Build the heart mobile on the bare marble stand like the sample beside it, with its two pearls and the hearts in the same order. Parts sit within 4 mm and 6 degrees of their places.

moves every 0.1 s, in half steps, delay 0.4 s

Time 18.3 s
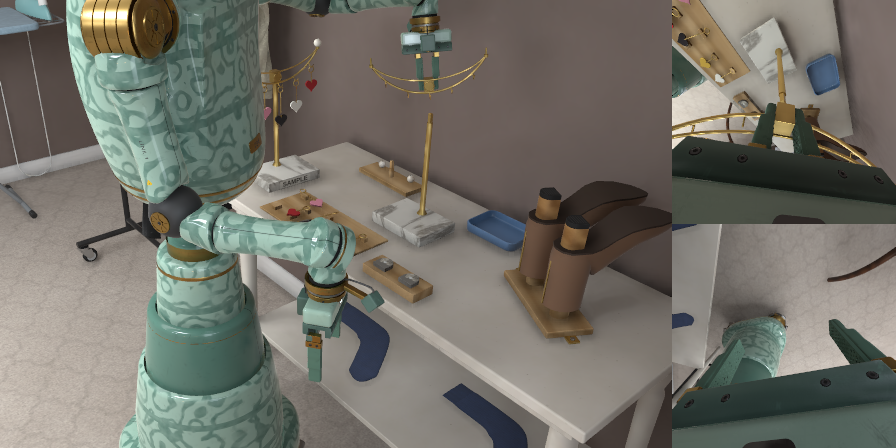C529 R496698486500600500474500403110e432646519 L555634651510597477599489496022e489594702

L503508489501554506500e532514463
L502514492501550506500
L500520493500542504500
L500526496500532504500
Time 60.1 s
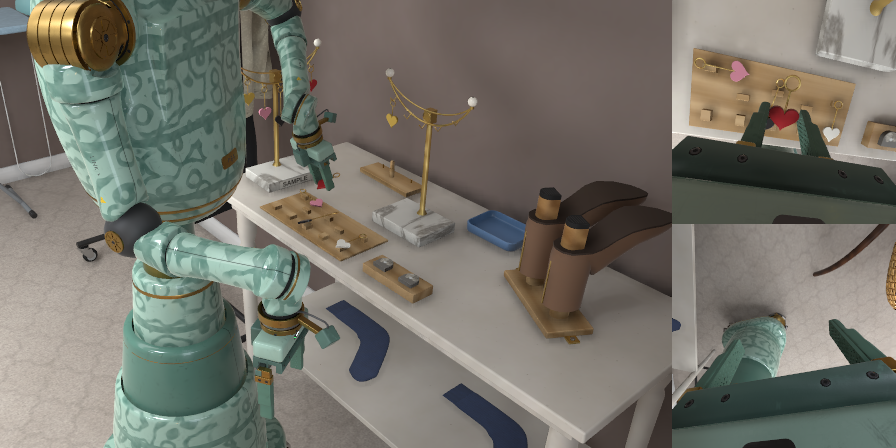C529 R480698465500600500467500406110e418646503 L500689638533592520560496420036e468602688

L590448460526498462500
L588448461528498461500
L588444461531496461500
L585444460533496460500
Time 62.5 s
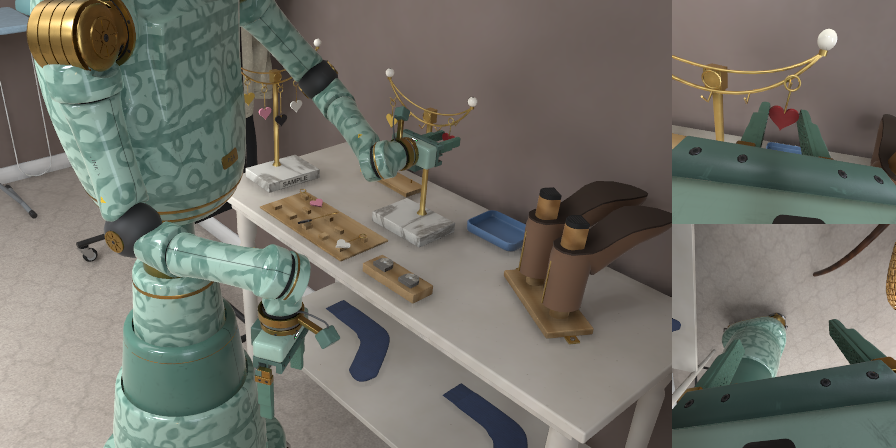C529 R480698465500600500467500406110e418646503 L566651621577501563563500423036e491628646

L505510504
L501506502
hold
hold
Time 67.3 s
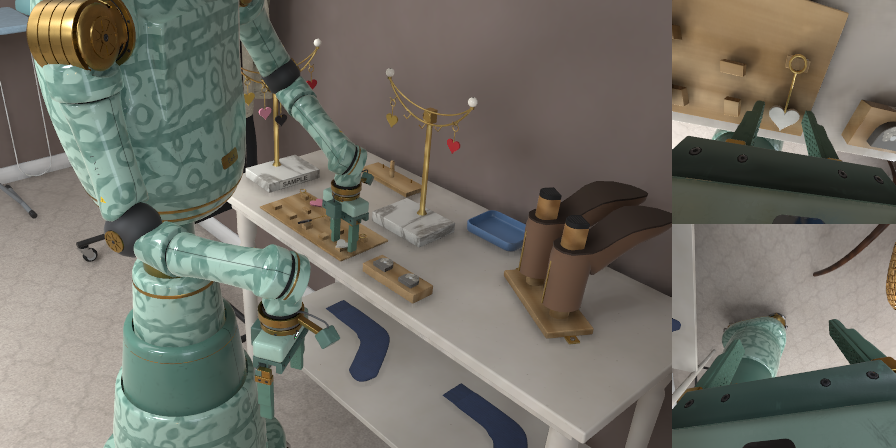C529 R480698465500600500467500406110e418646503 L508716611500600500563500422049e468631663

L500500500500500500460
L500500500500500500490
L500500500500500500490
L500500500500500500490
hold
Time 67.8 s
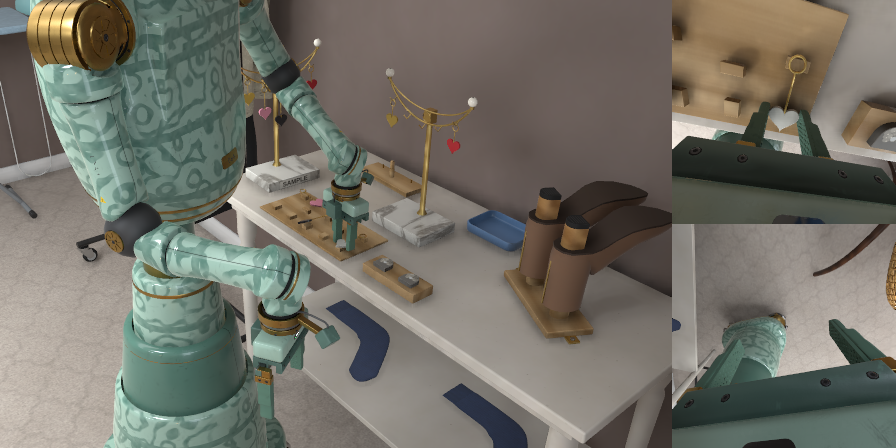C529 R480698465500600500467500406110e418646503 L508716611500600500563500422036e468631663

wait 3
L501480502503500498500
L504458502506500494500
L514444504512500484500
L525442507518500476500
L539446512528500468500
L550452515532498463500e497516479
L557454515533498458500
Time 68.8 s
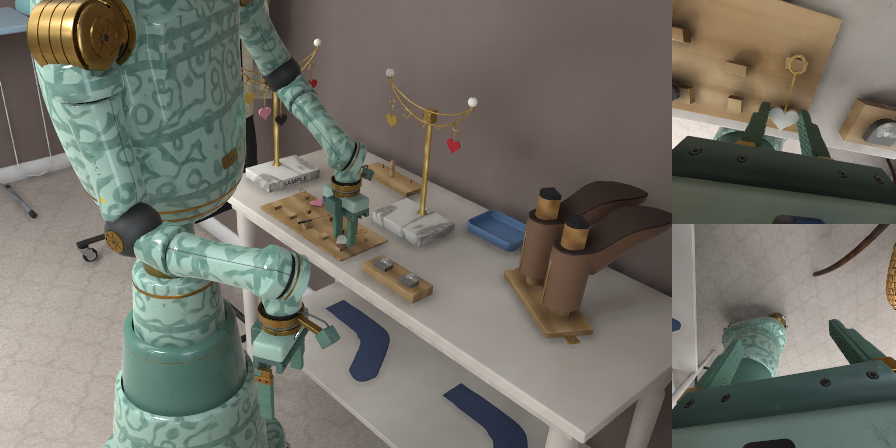C529 R480698465500600500467500406110e418646503 L508712611502600502563501423036e468630664

L559456514535500457500
L561452513537500456500
L561446513537500456500
L560440512535500457500
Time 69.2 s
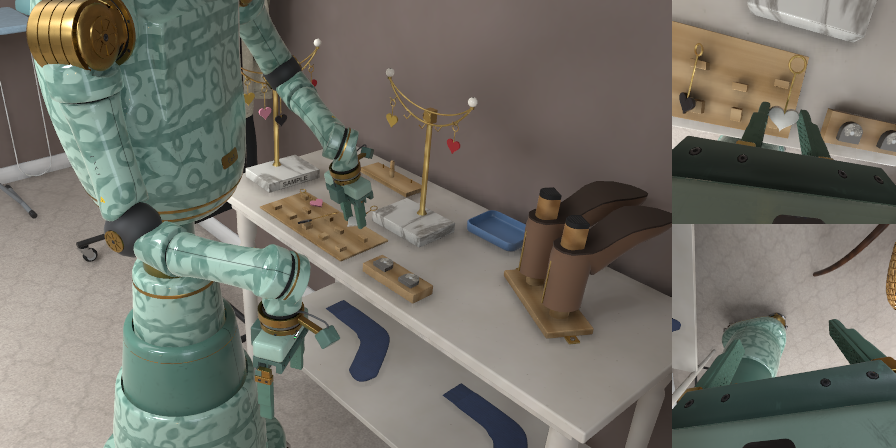C529 R480698465500600500467500406110e418646503 L516701613523595520564501423036e469631663

L560436512535500457500
L555434512536500458500
L554430513536500458500
L552430518535502457500
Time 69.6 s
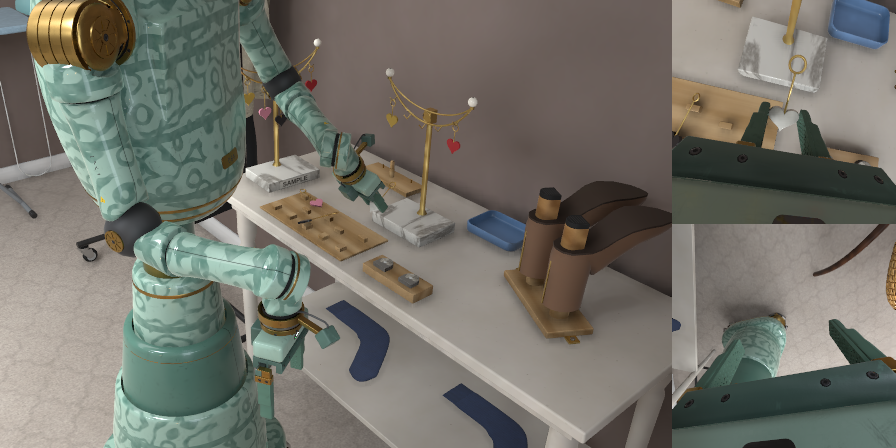C529 R480698465500600500467500406110e418646503 L528690616550576542564500424036e469634657

L552436523533502458500
L550446527530502464500
L547458529528502468500
L540472530521500476500
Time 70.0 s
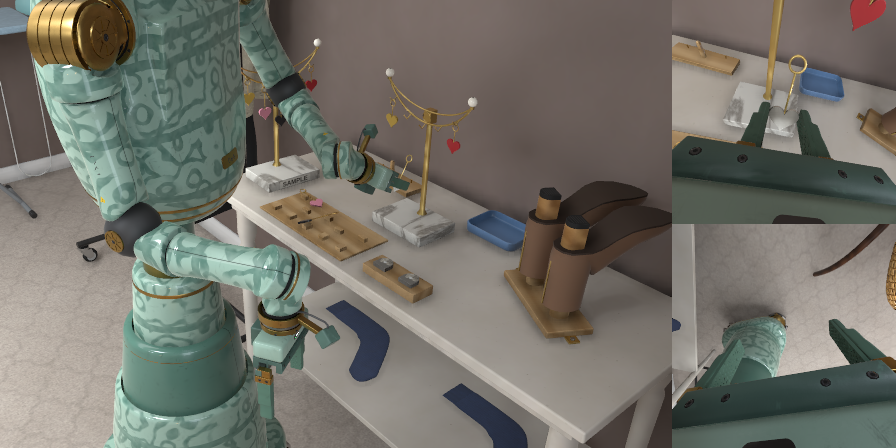C529 R480698465500600500467500406110e418646503 L540676619568545558565500424036e472636651

L535484528515500482500
L521492516
L506498506
L498500501500500500500
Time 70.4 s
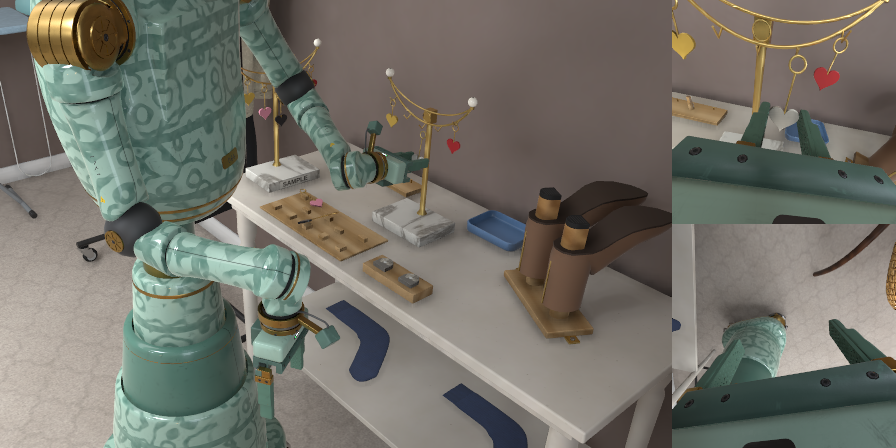C529 R480698465500600500467500406110e418646503 L551665624576511564564500423036e477634650

hold
hold
L505500504
L509502508
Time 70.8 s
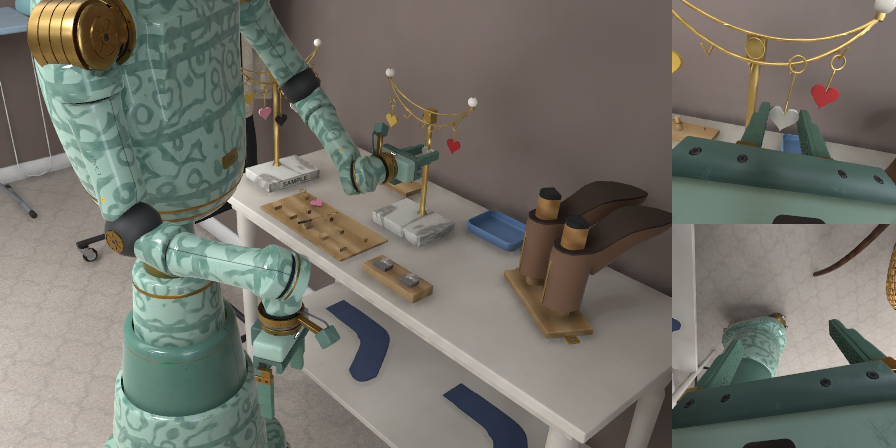C529 R480698465500600500467500406110e418646503 L556663628577500564564500423036e480633650

L512502509497500499500
L513502511
L513506511
L513514511
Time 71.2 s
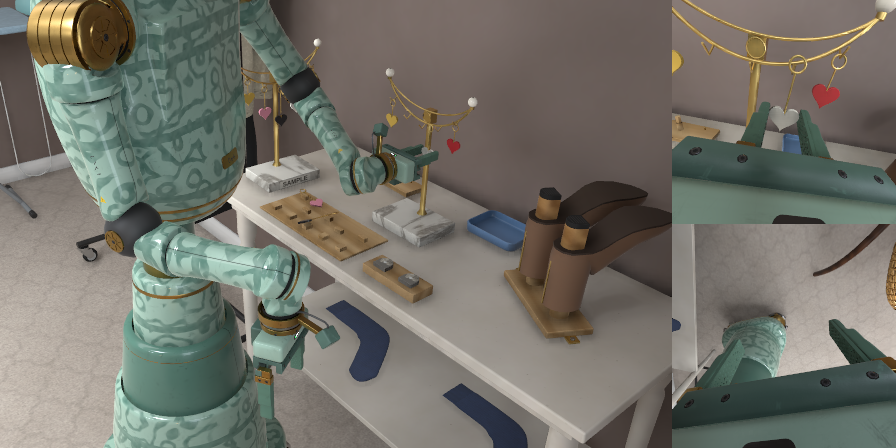C529 R480698465500600500467500406110e418646503 L556663629577500564564500423036e480633650

L510518510
L508516507
L505510504
L503504501e509496499
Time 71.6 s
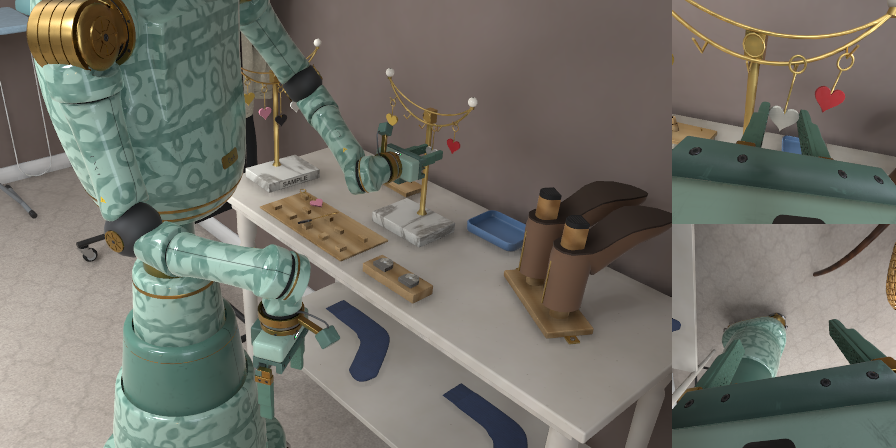C529 R480698465500600500467500406110e418646503 L559664631577501564564499423036e482632650

L500502500
hold
hold
hold
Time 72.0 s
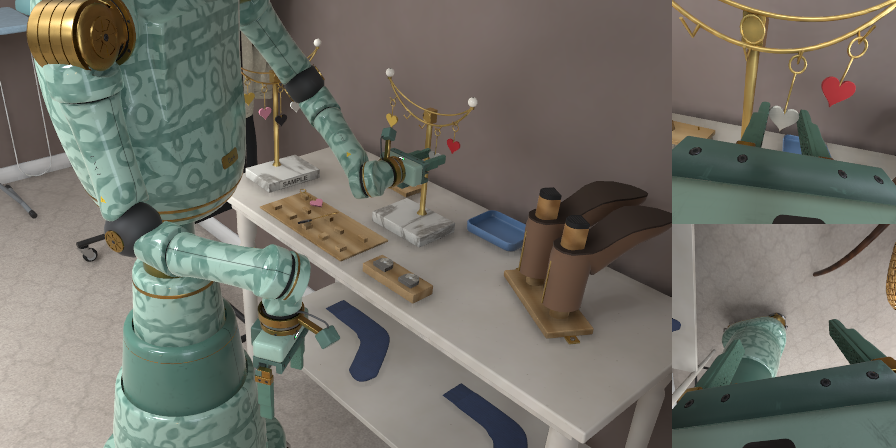C529 R480698465500600500467500406110e418646503 L561667632577501564564499423036e482632649

L500498500500500500510
L500498500500500500509
hold
hold
hold
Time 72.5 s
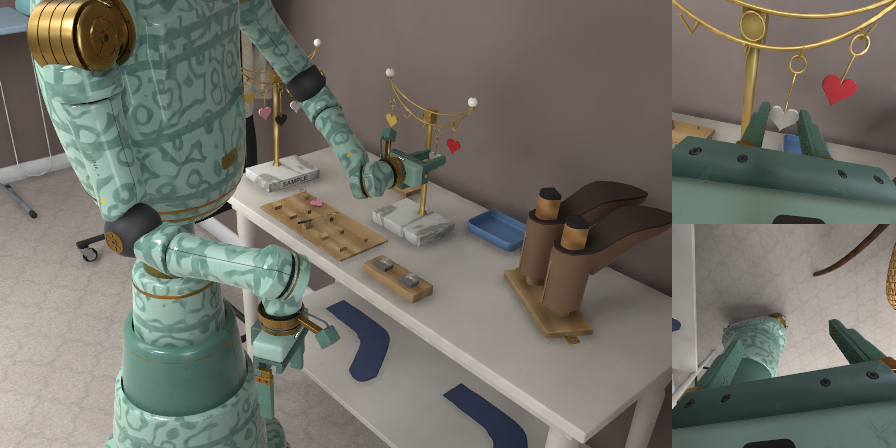C529 R480698465500600500467500406110e418646503 L561668632577501564564499423036e483631649

hold
L481500488498498501504
L464502477494494501500
L449510479485488502500
L441518490475478501500
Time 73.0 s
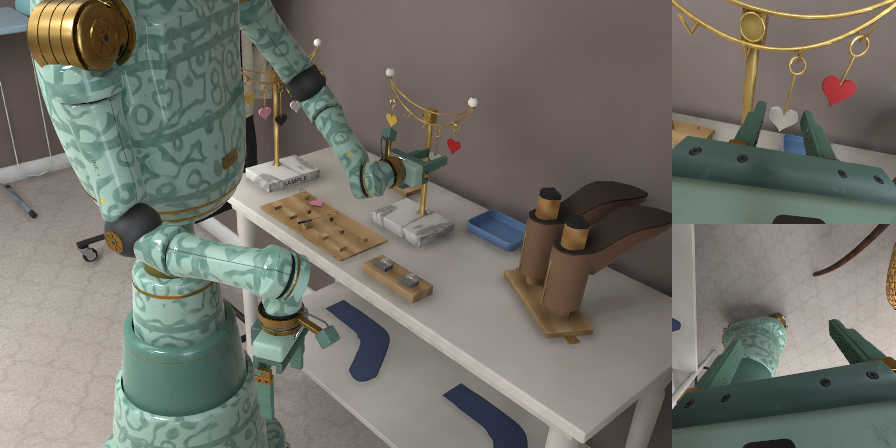C529 R480698465500600500467500406110e418646503 L561667632577501564564499423045e483631649

L438528508464470502500
L440534523460466502500
L439538535458464503500
L440540540457464502500
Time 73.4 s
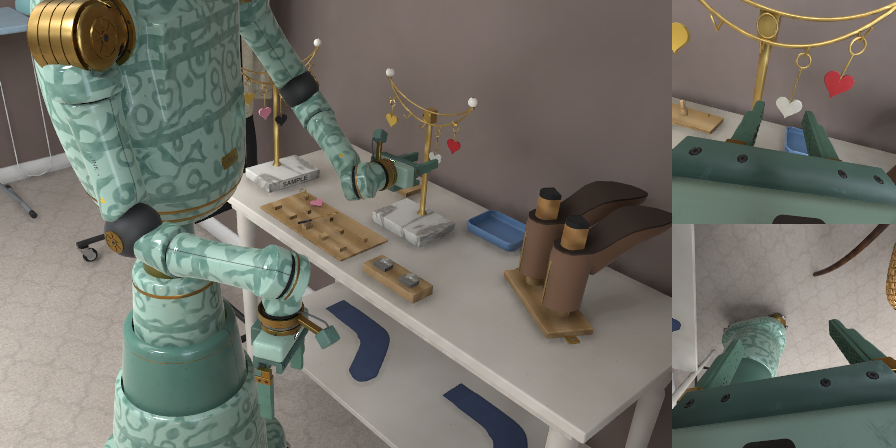C529 R480698465500600500467500406110e418646503 L553669629573507568569494428049e479634648

L441540541457466502500
L442538543458466503500e453504518
L438536545458464503500
L437534543458466503500
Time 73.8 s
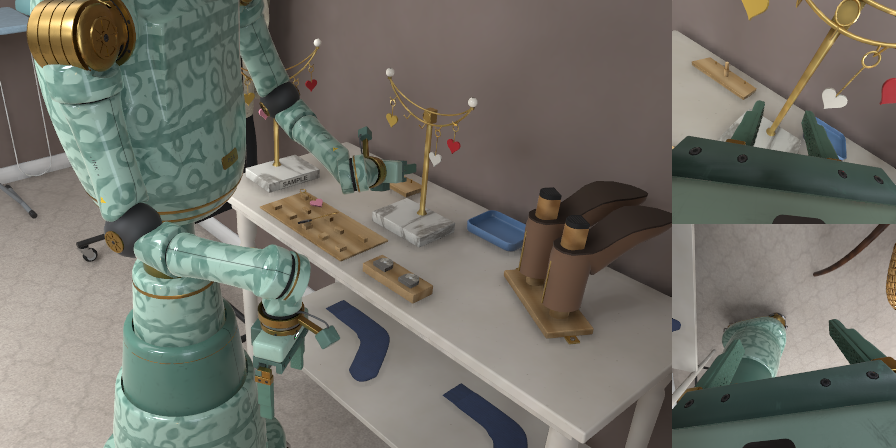C529 R480698465500600500467500406110e418646503 L540676634554530579584477451049e468640645

L433532541456466504500
L432530542456466504500
L430530543456466504500
L429530546458468503500e442480543
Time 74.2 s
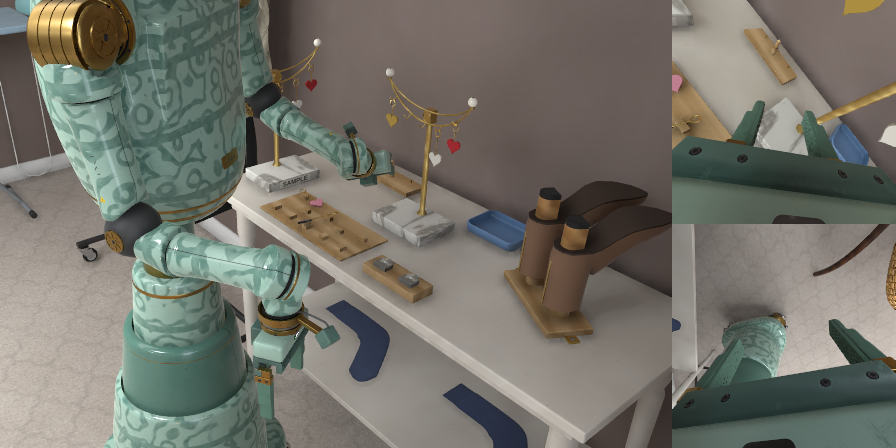C529 R480698465500600500467500406110e418646503 L526685644532558575593467486049e454641650

L429530546459468505500e444472546
L430530543457468506500
L433532541457468506500
L437532539459468505500
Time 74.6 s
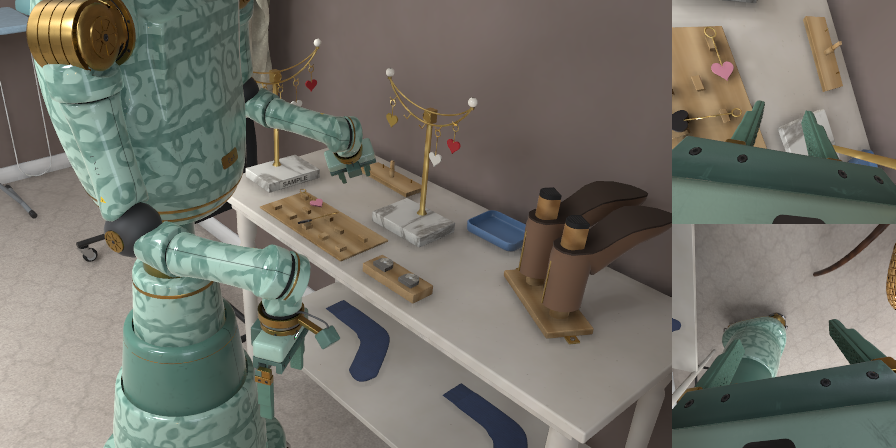C529 R480698465500600500467500406110e418646503 L513691652516578560594470515049e444640655

L445534532462470506500
L458534524466474506500
L473532513474480503500
L485528506480484502500
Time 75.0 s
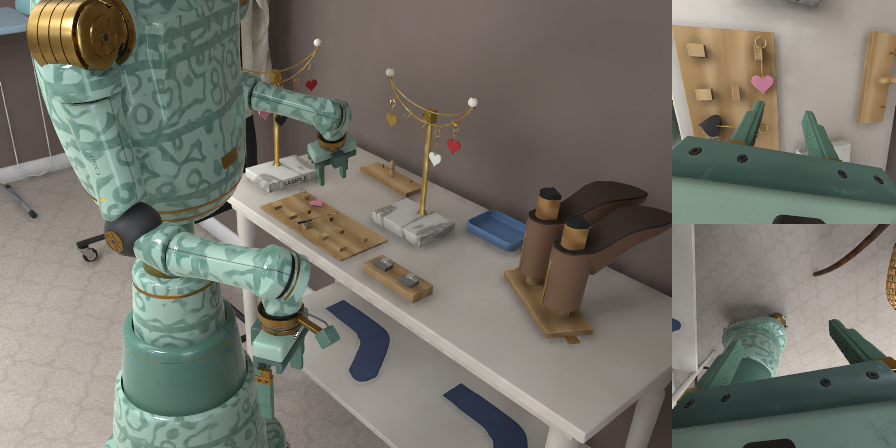C529 R480698465500600500467500406110e418646503 L499698661502594535588482543049e432633664

L494516501
L497506499496498500500
hold
hold
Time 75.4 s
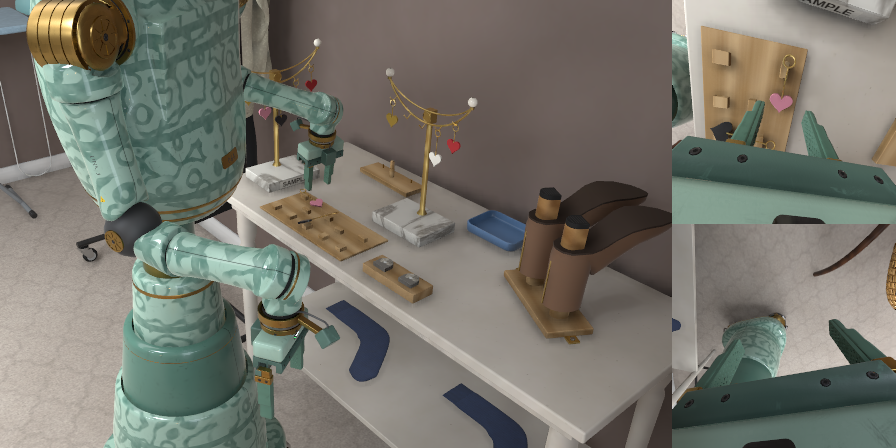C529 R480698465500600500467500406110e418646503 L491705665494599511579498561049e426629668

L500514500
L500532500501500502500
L500542500
L501542502
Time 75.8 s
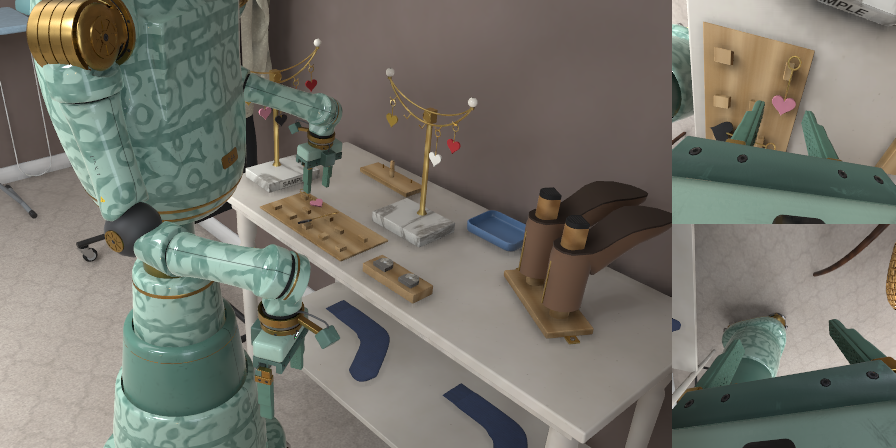C529 R480698465500600500467500406110e418646503 L491706665494599509578499562049e425629668

L501536502502502499500
L498524501
L498510501
hold
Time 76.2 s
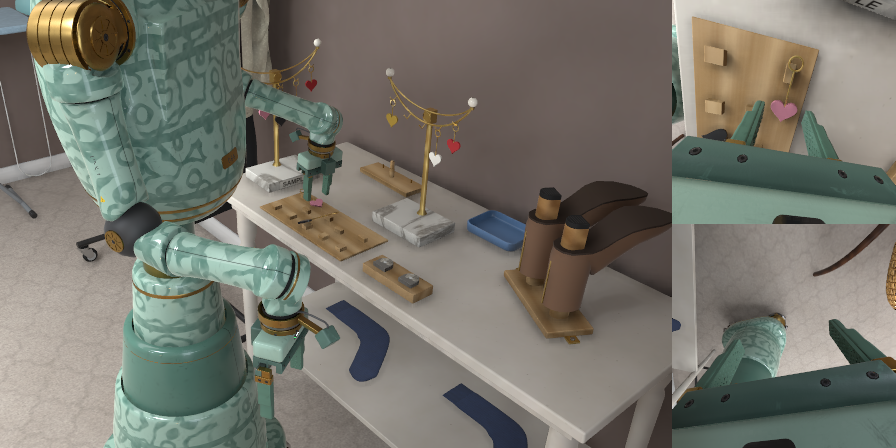C529 R480698465500600500467500406110e418646503 L491713665493599509578500562049e427630666

L500500500
hold
hold
hold
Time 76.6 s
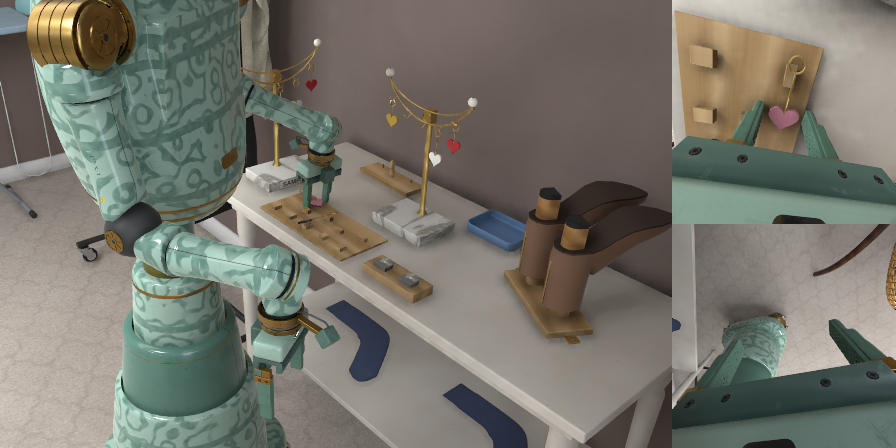C529 R480698465500600500467500406110e418646503 L491718666494599510579499562049e429632665

L500500500500500500460
L500500500500500500460
L500500500500500500460
L500500500500500500490
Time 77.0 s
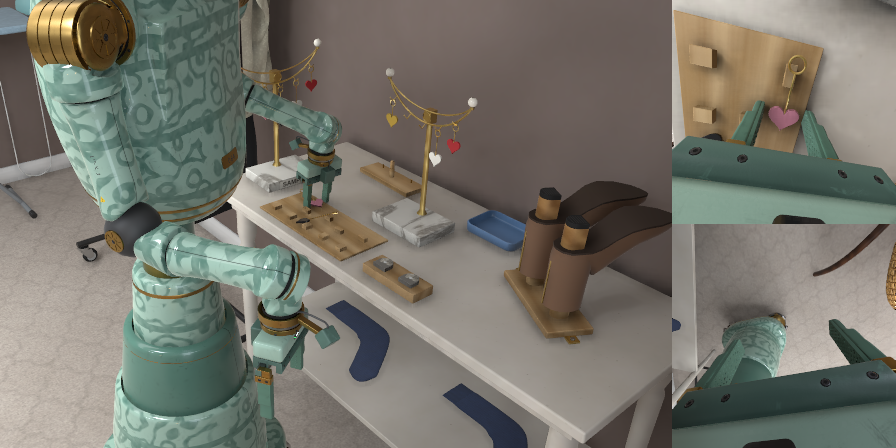C529 R480698465500600500467500406110e418646503 L491718666494599510579499562049e429632665

L500500500500500500490
L500500500500500500490
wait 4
L500480500502502499500
L503460501506504499500
L509448499516512500500e491494505
L517446497527520498500e499500498
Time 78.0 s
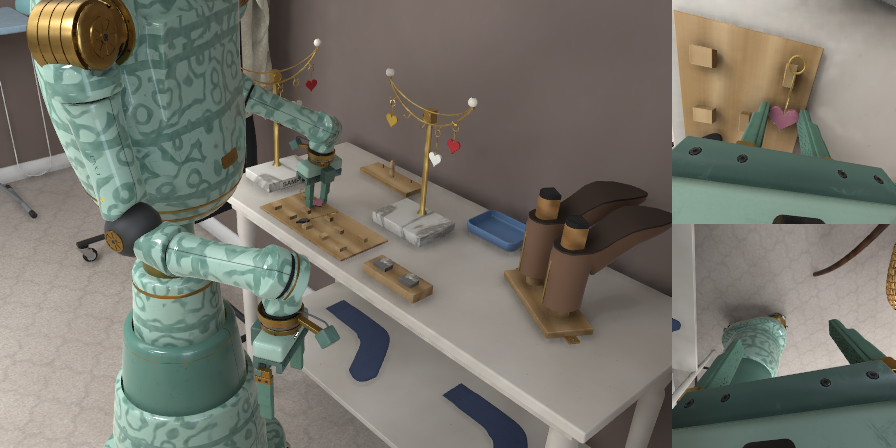C529 R480698465500600500467500406110e418646503 L491718666494599510579499562036e429632665

L528450493535528496500e509506495
L536454491539532496500
L541458488541534495500
L545462486543534494500
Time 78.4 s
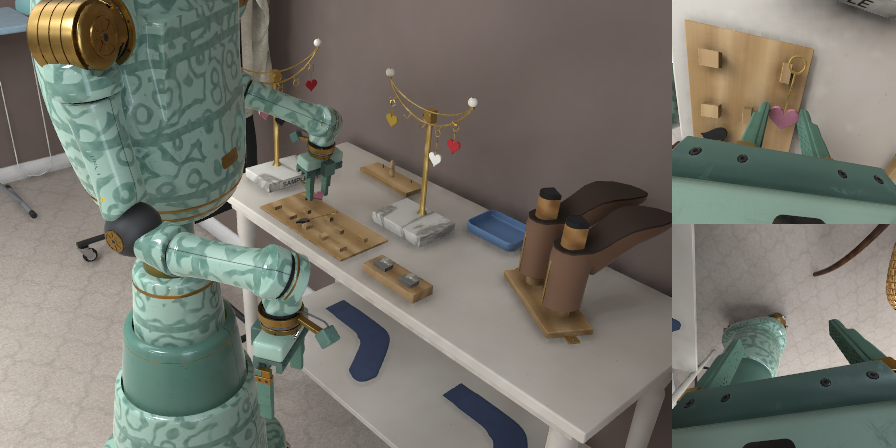C529 R480698465500600500467500406110e418646503 L492711666495599516581495558036e427631666

L546464480543532494500
L547460477543532494500
L549456476544534496500
L548454475544534496500
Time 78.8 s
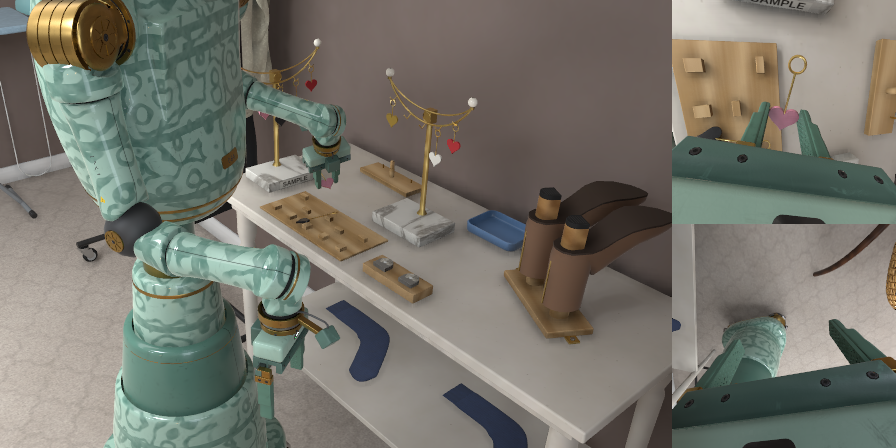C529 R480698465500600500467500406110e418646503 L500700663506589545592478532036e432633664

L548450472544534496500
L547448470542534497500
L546446468540534498500
L546444468542534497500
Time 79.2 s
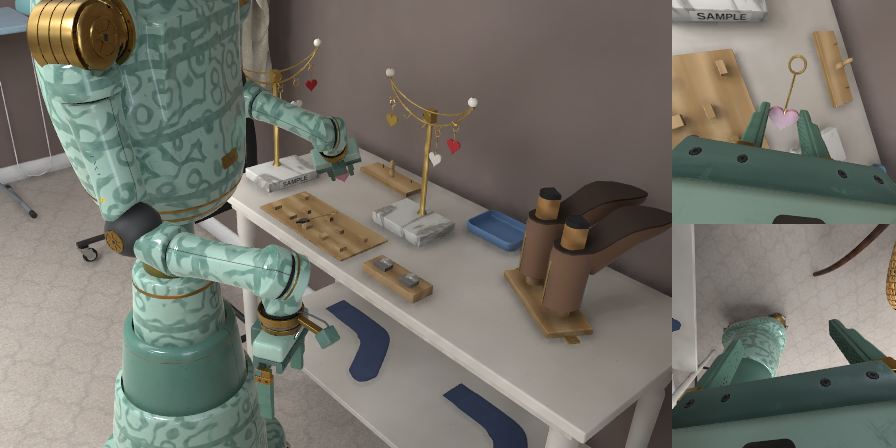C529 R480698465500600500467500406110e418646503 L510691659522570567595469501036e439637660

L546444471542534497500
L545448474542534497500
L546450476542536497500
L545454481540536498500
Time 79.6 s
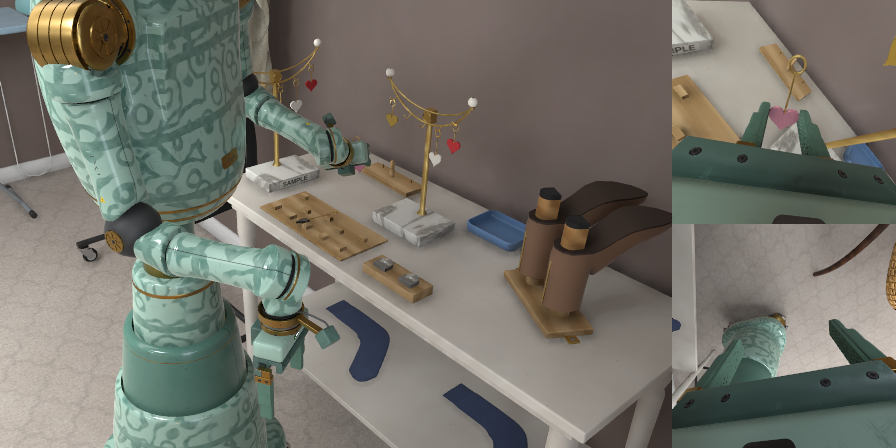C529 R480698465500600500467500406110e418646503 L520680652542547578590471468036e447638658

L543462491536532498500
L544470500531528498500
L540480509524522498500e543468531
L533488513518516499500
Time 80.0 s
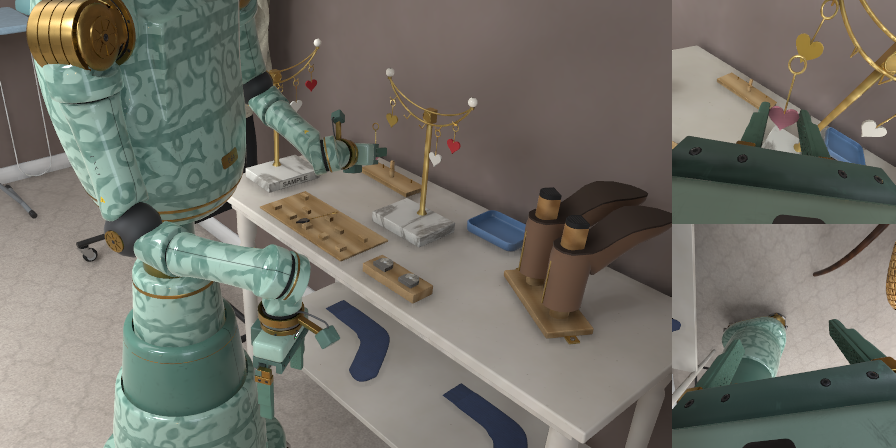C529 R480698465500600500467500406110e418646503 L529669647562522575578484440036e455635662

L520494511511510498500
hold
L500498500500500500500
hold
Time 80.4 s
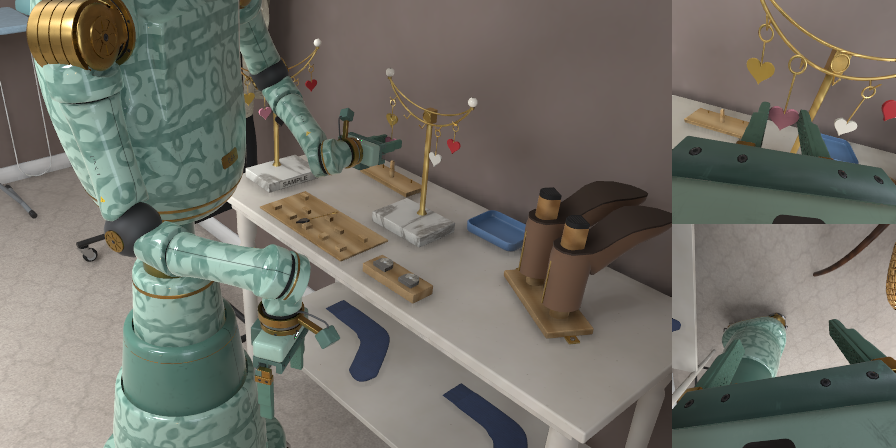C529 R480698465500600500467500406110e418646503 L538663647576505565566498424036e464629668

L500500500
L506500503498502501500
L510500506498502504500
L512502509
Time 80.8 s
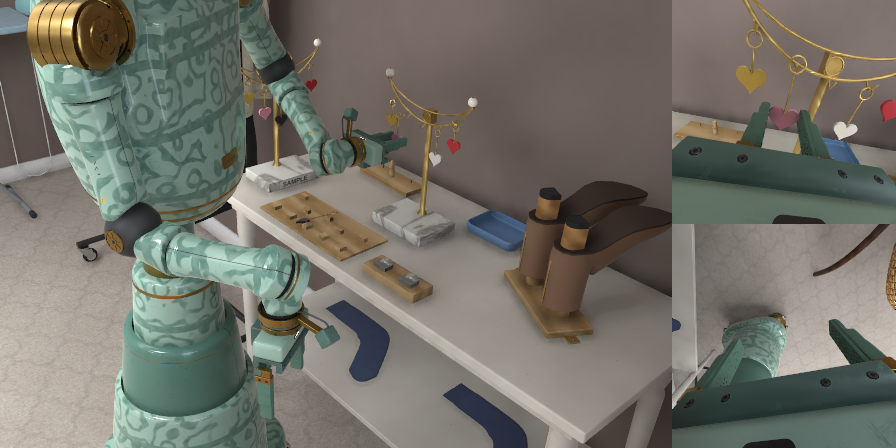C529 R480698465500600500467500406110e418646503 L540663648577503563564500423036e465628668

L513502511
L513508511
L513514511
L511516507
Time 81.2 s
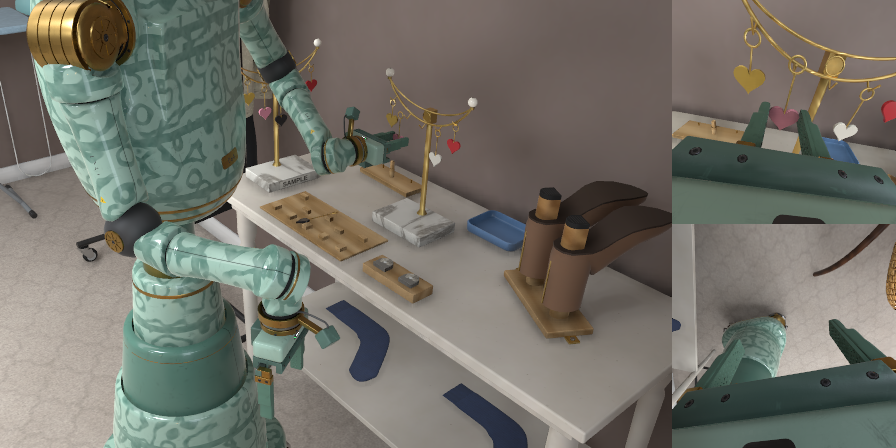C529 R480698465500600500467500406110e418646503 L541663648578505563563500422036e465627669

L508516507
L505512504
hold
L500500500
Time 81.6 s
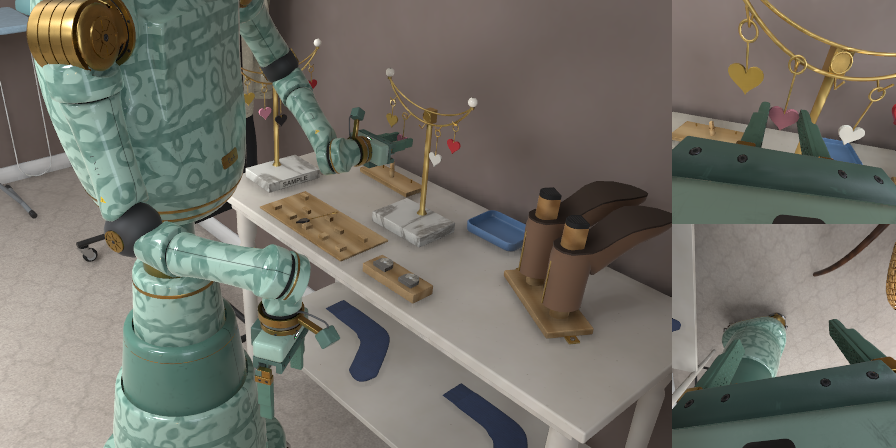C529 R480698465500600500467500406110e418646503 L544665651578505563563500422036e467627669

hold
hold
L500500500500500500510
L500500500500500500509
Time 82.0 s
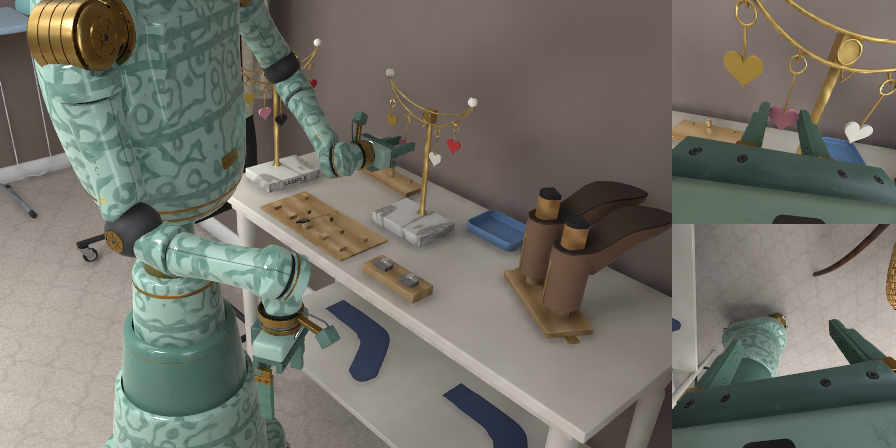C529 R480698465500600500467500406110e418646503 L545667652578505563563500422036e468627668

hold
hold
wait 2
L481500488498500501500
L464502474493500504500
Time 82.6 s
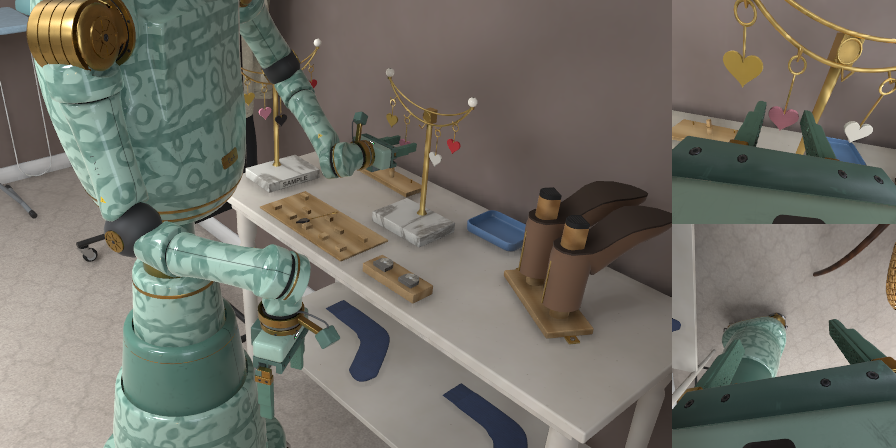C529 R480698465500600500467500406110e418646503 L545668652578505563563500422045e468627668

L452512470482496508500
L450526473471494514500
L453542486461494520500
L455552498455492526500
L457558509453492527500e487474533
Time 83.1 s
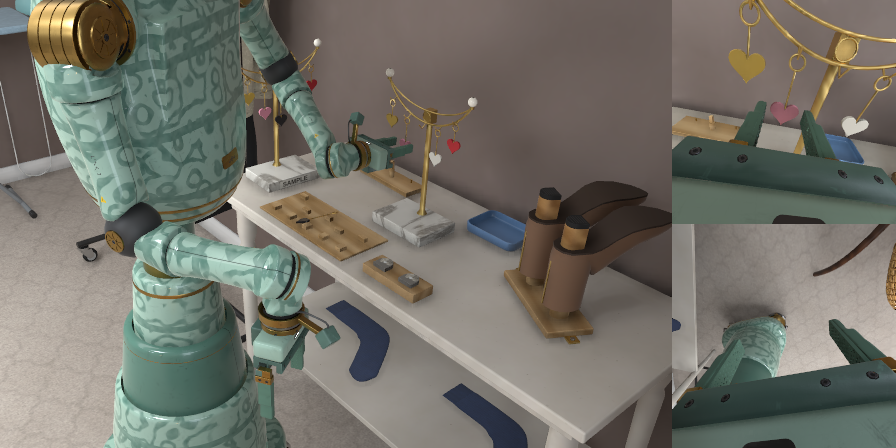C529 R480698465500600500467500406110e418646503 L542668649578508563563500422045e466628668

L457560513453492527500e494464541
L448556514453490527500e492458546
L437548511453490527500
L425538506455488526500
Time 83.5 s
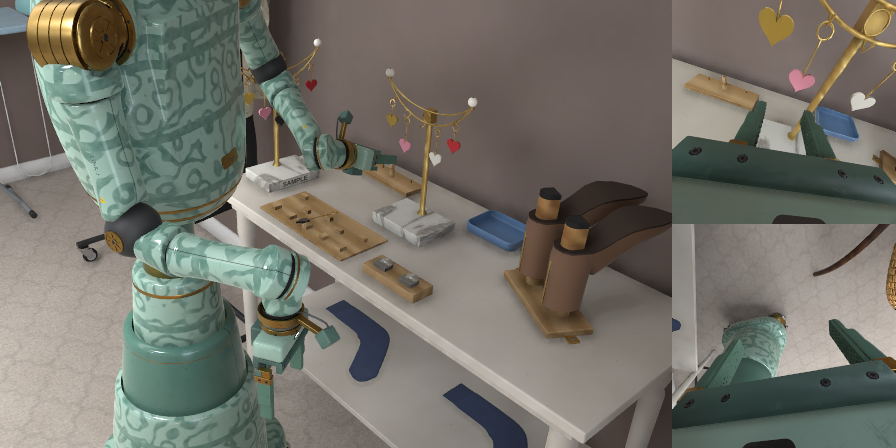C529 R480698465500600500467500406110e418646503 L531677646570539559568487428045e459627672

L418534499454488524500
L413530490454486524500
L415526485456486523500
L422526481456486521500
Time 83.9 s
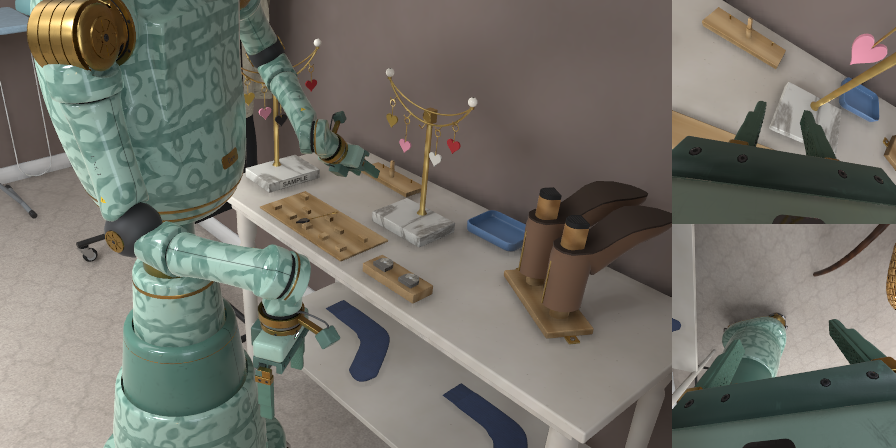C529 R480698465500600500467500406110e418646503 L519689648557569545576478438045e457617682

L427526478456486521500
L436528477456486521500
L445528476458486520500
L456528479463488517500
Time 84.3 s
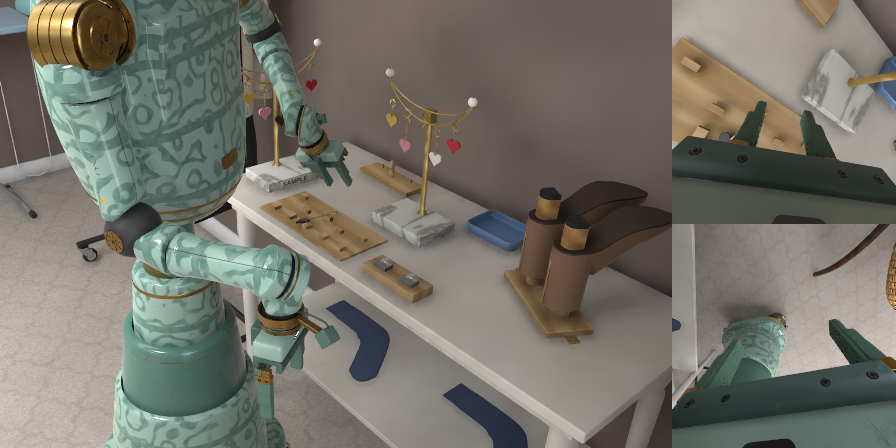C529 R480698465500600500467500406110e418646503 L501695646540589523585473454045e455606690

L468526484469492514500
L480522489476494511500
L489516493482496508500
L496508498
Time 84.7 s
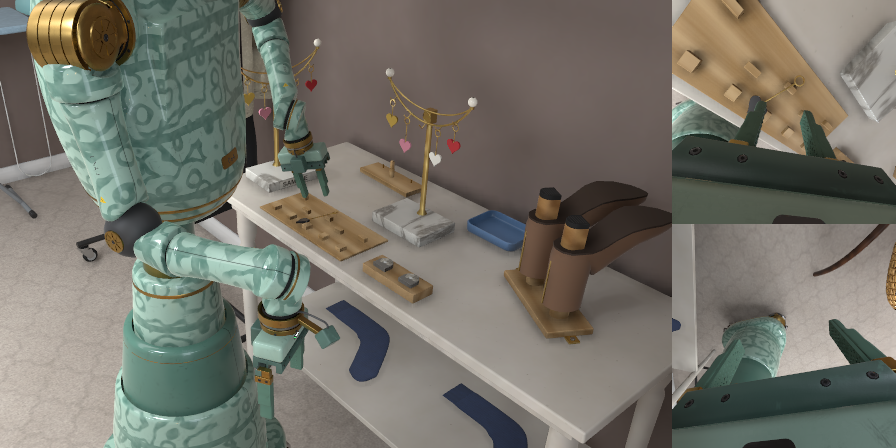C529 R480698465500600500467500406110e418646503 L488701641526597498592474472045e456599693

hold
L500500500500500500500
hold
L500498500500500500485
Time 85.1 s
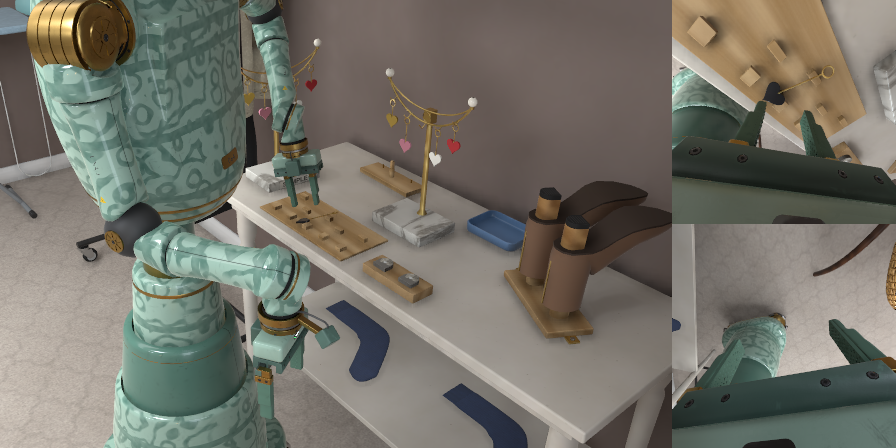C529 R480698465500600500467500406110e418646503 L485705638520597484595477479045e456598693

L505488501501508497500
L512480505501518495500
L521486509504528491500
L530496512505536488500
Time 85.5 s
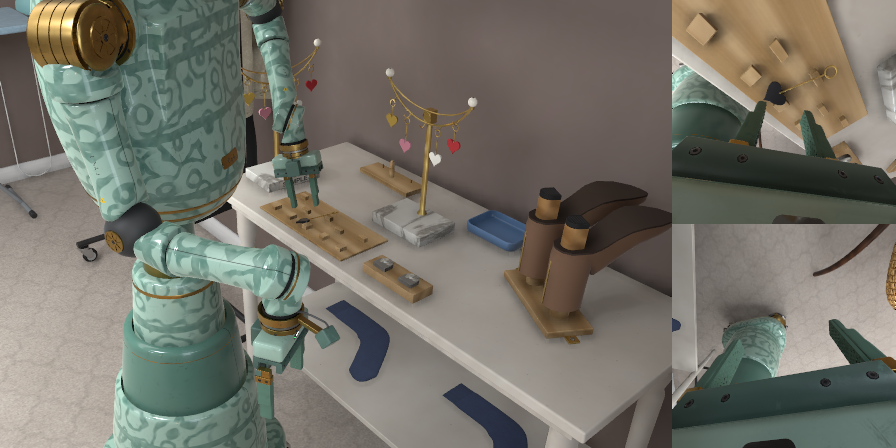C529 R480698465500600500467500406110e418646503 L484705638519597482595477479044e456598693

L539502515504544486500
L544504516505548485500
L543500514506548487500
L540494516505550488500
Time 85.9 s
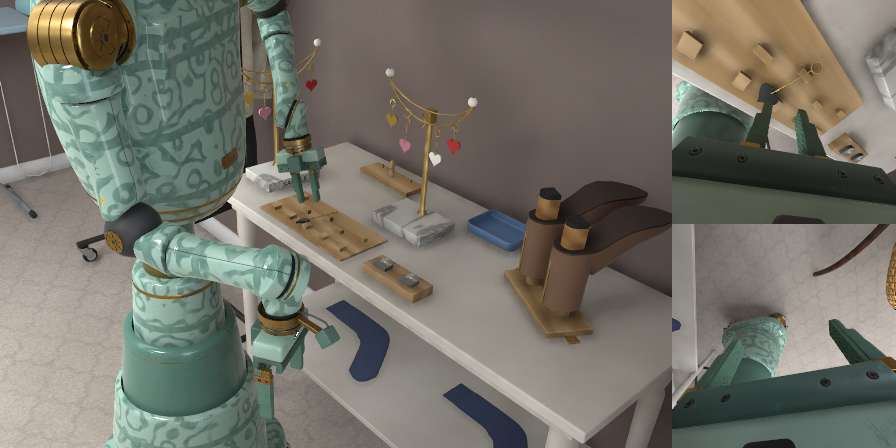C529 R480698465500600500467500406110e418646503 L488703640521596481590473465030e459595694

L532494519503548489500
L526496522504546491500
L518500519502540492500
L512504516501532495500
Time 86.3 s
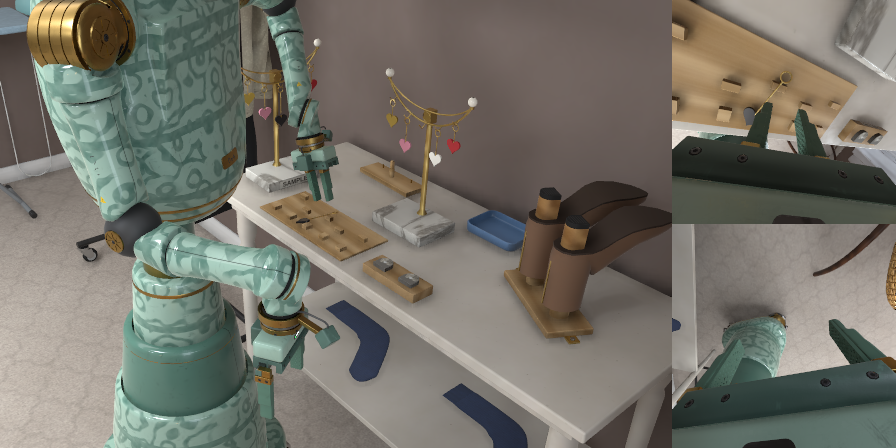C529 R480698465500600500467500406110e418646503 L497703643523594476566467433030e466591693

L505510509501524495500
L503510505502518496500
L499508503501510497500
hold
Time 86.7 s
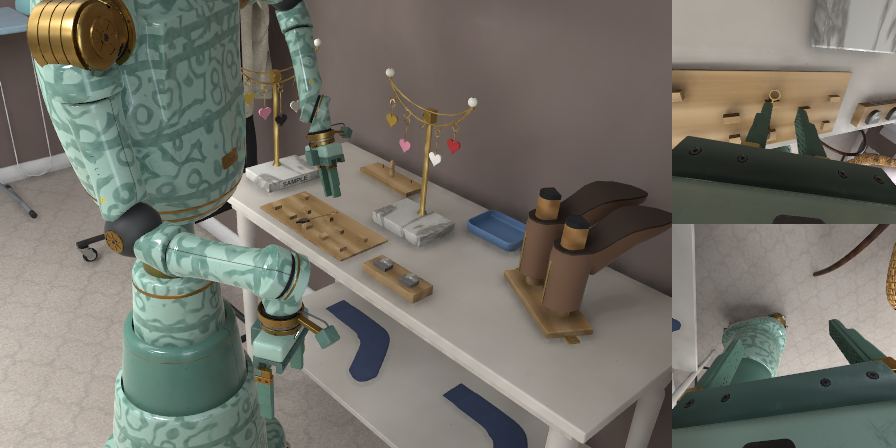C529 R480698465500600500467500406110e418646503 L501703647521593472542465416030e470589693

hold
hold
L499514498499500503500
L498532497
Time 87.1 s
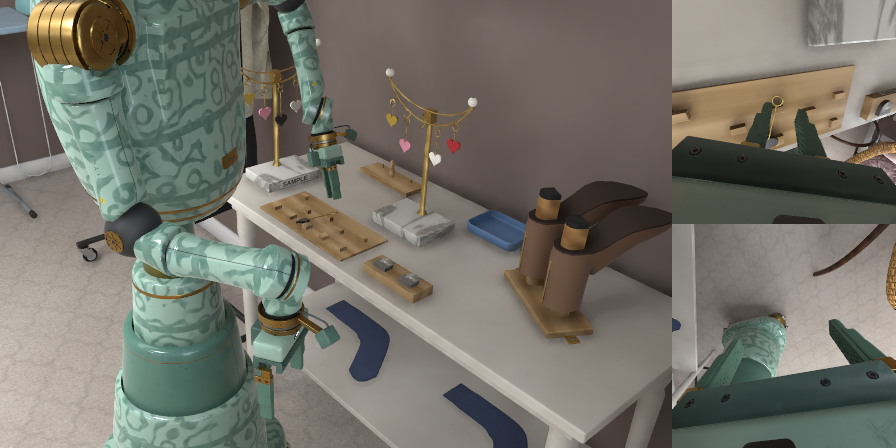C529 R480698465500600500467500406110e418646503 L502705648521593470534465413030e471590692

L501542495
L501542495501502502500
L505534493
L505522493500500500500
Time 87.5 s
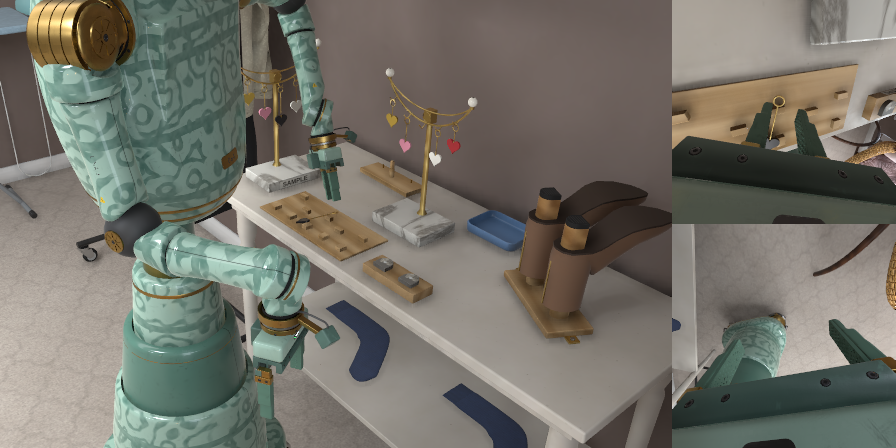C529 R480698465500600500467500406110e418646503 L502707648520593470534465413030e471591692

L502512496
hold
hold
hold
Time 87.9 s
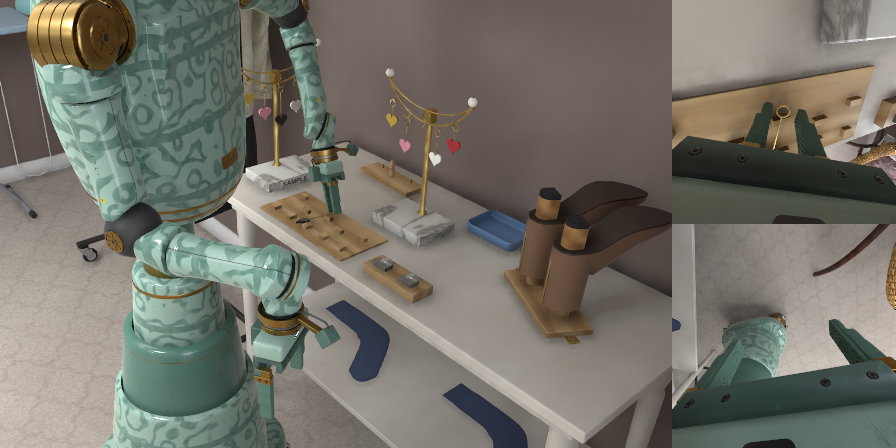C529 R480698465500600500467500406110e418646503 L503715647519593470534465413030e472598689

L500500500500500500470
hold
hold
hold
hold
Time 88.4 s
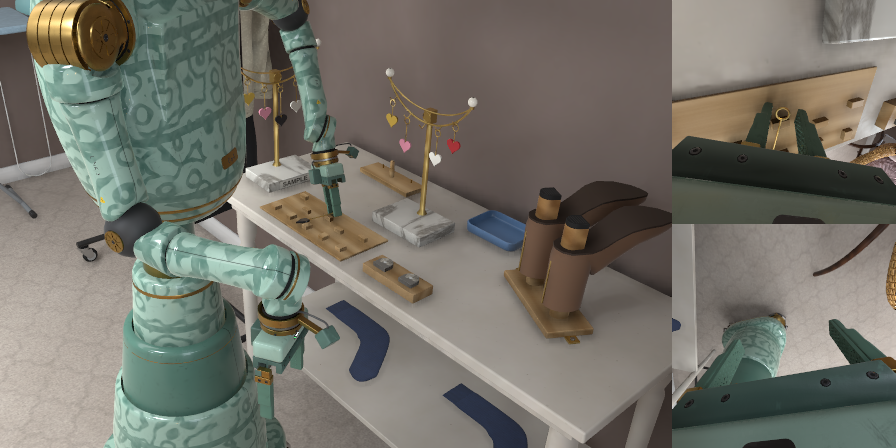C529 R480698465500600500467500406110e418646503 L503716647519593470534465413026e472600688

hold
L498484501
L498468504502498499500
L500460504506496494500
L505460501510496490500
L518456499515492482500
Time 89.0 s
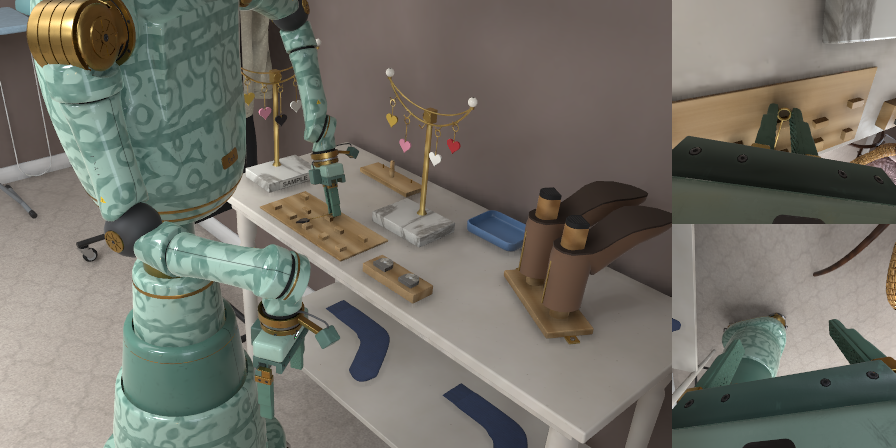C529 R480698465500600500467500406110e418646503 L503715647519593470534465413017e472599688

L528452496518490476500
L535454493522488471500e472506507
L541456490524486470500
L542458489526484469500
